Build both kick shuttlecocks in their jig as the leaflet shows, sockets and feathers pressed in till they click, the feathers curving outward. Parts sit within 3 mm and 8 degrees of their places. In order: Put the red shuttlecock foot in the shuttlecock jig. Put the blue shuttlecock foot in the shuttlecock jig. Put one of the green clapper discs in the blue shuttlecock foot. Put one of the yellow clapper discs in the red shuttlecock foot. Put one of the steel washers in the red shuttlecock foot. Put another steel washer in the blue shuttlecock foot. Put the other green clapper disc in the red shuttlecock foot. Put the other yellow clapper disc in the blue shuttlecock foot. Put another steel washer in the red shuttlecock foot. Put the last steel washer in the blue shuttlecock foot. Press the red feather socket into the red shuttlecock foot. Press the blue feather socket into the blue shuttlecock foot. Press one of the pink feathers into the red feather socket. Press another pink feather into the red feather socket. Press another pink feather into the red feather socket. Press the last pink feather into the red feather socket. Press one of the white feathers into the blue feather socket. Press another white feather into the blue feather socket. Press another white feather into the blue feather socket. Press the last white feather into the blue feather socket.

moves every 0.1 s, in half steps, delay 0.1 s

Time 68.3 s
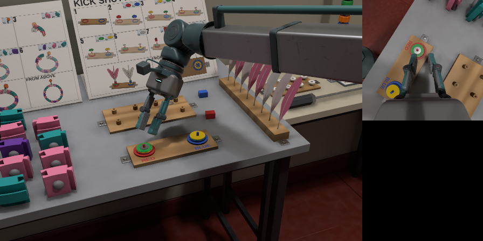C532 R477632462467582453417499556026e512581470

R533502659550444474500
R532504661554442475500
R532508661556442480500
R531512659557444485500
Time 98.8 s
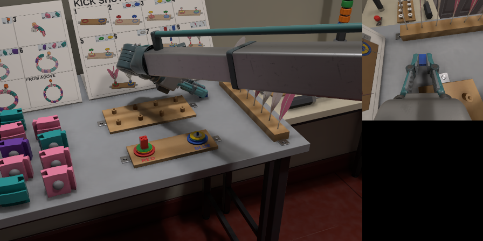C532 R510642518583553518521500402016e480605490

R499466423487496559500
R499470387479494586500
R497474358473492607500
R497478343469492619500
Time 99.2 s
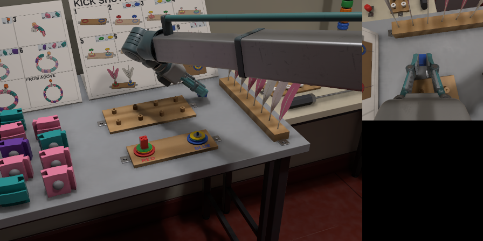C532 R510636506562577515524499403016e496585477

R493480335467492624500
R492482333464492625500
R493484335463492623500
R493484346463492616500
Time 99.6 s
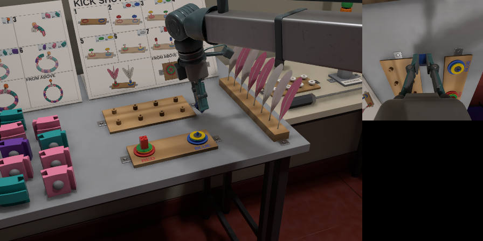C532 R509634480501600499529499404016e529573459

R495488381471496594500
R496492418479498567500
R498496454488498538500
hold
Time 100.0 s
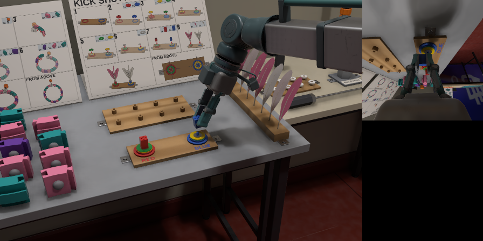C532 R509632461454587484532500405016e550578450

hold
hold
hold
hold
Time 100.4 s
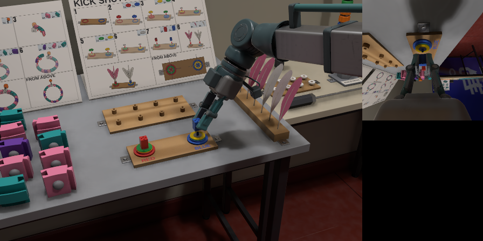C532 R509632459450585482533500406016e551578449

hold
hold
R501502498
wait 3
R500504500
R502510501
R502516501
R500518500
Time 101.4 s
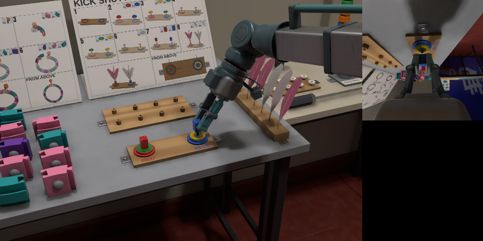C532 R509633459450585482533500406016e551580449

R499520502
R500520500
R500520500
R500520500
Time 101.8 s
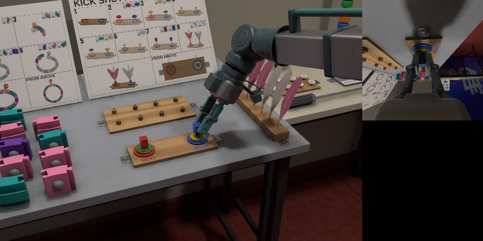C532 R509635459449584482533500406016e551582449

R500518500
hold
R500506500
R500502500
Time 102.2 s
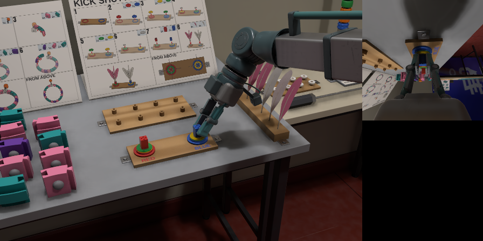C532 R509637459449584482533500406016e551583449

R500500500
hold
hold
R500500500500500500515
hold
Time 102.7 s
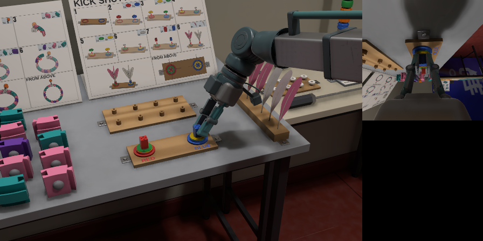C532 R509637459450585482533500406016e551582449

hold
hold
hold
hold
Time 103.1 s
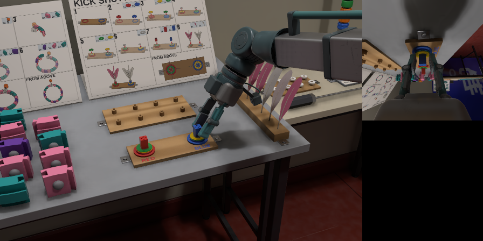C532 R509637459450585482533500406031e551582449

R500496500
R500490500
R506480500501500496500
R516468502503500493500
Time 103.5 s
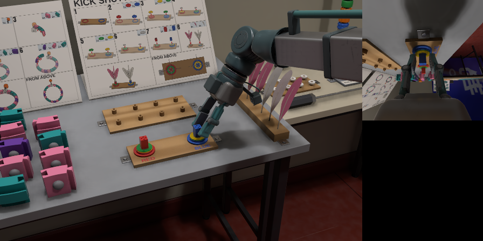C532 R509635459450585482533500406031e551581449

R540458502506500485500
R571452503510500472500
R602448502513500460485
R625446504516500451500
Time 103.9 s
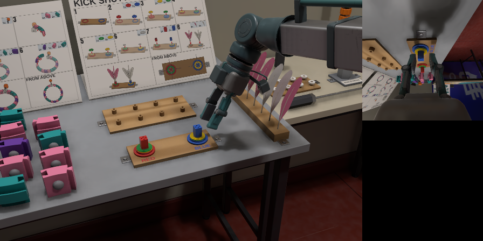C532 R516629460458590485533500406031e553575448

R637454504518500447500
R643468506520500446500
R640484509518500451500
R632502513515500461500
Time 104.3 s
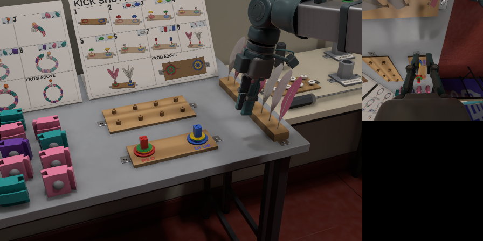C532 R540622461487599496533500406016e560563442

R619510519509500471500
R602514523
R580512521
R556508516501500496500
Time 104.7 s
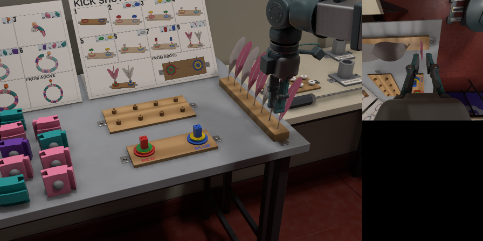C532 R555624463499600499533500406016e567563442

R534504511
hold
hold
hold
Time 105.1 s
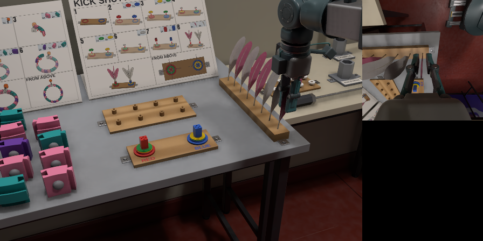C532 R561624465500600500533500406016e573564443

hold
hold
R497500501500500500484
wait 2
R500500500
hold
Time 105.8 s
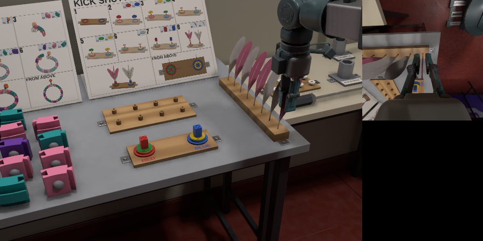C532 R561624465500600500533500406002e572564443

hold
hold
hold
R500496500
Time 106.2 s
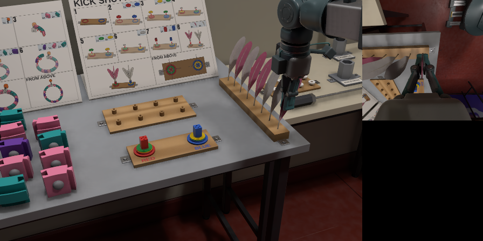C532 R561624465500600500533500406000e573564443

R500476500
R500458500
R500458500
hold
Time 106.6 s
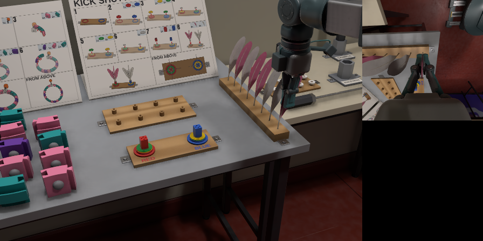C532 R561622465500600500533500406000e573562443

R500490500
hold
hold
R493494497500508500500
